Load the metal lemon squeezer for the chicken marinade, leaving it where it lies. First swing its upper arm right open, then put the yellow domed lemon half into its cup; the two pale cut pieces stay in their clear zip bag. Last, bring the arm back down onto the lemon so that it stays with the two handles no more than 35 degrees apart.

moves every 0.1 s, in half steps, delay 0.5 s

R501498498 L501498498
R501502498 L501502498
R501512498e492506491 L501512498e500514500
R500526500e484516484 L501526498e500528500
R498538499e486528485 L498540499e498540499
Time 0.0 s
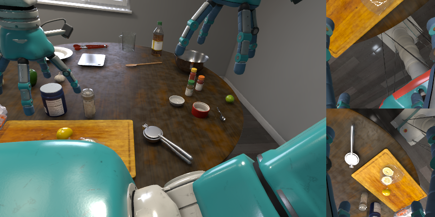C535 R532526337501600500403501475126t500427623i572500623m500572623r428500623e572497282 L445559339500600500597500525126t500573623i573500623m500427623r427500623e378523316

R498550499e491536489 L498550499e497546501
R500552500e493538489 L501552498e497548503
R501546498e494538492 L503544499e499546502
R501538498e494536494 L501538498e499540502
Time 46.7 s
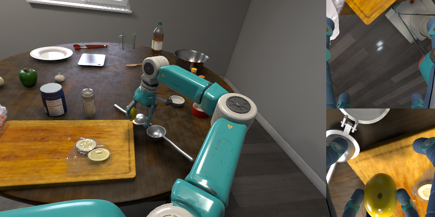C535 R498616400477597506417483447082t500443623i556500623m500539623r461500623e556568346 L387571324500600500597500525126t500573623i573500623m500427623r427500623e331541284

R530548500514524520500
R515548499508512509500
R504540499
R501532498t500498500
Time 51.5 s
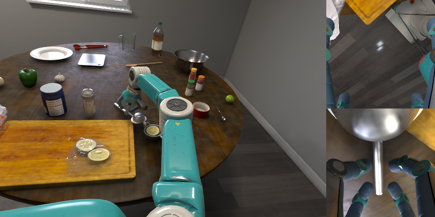C535 R480635435477595523403477498032t500477623i522500623m500522623r478500623e523582357 L387571324500600500597500525126t500573623i573500623m500427623r427500623e331541284

R502504501
R503508499
R503508499
R503508499
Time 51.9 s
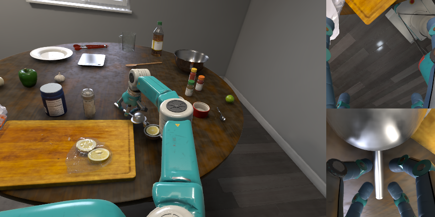C535 R480636435477595523403477498032t500477623i523500623m500522623r477500623e523583357 L387571324500600500597500525126t500573623i573500623m500427623r427500623e331541284

R500508500
R500508500
R499508497
R501506498
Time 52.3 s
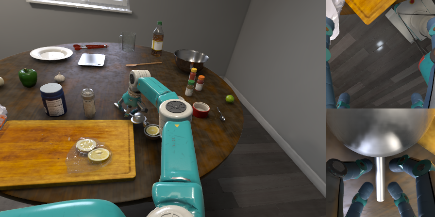C535 R481638435477595523403477498032t500477623i523500623m500522623r477500623e522584357 L387571324500600500597500525126t500573623i573500623m500427623r427500623e331541284

R501504498
R501496498
hold
Rt500498501
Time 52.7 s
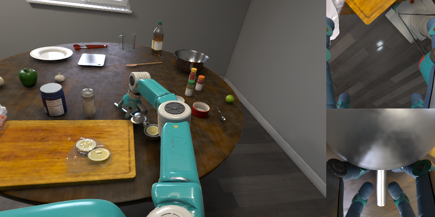C535 R481640436477595523403477498032t500477623i523500623m500522623r477500623e522585357 L387571324500600500597500525126t500573623i573500623m500427623r427500623e331541284

hold
hold
Rt500499500
Rt500508500i493500501
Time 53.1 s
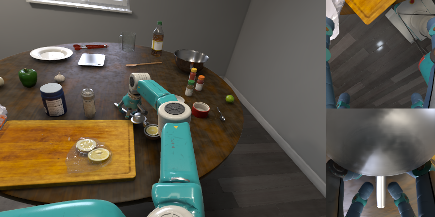C535 R481641436477595523403477498031t500478623i523500623m500522623r477500623e522586357 L387571324500600500597500525126t500573623i573500623m500427623r427500623e331541284

Rt500512501
Ri492500501
Ri493500499
hold
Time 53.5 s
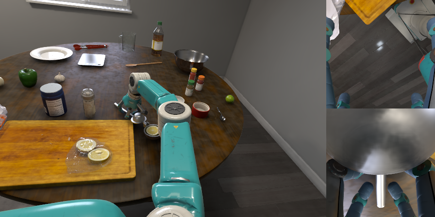C535 R481641436477595523403477498032t500478623i523500623m500522623r477500623e522586357 L387571324500600500597500525126t500573623i573500623m500427623r427500623e331541284

Ri496500499
Ri494500498
Ri492500497
Ri491500496
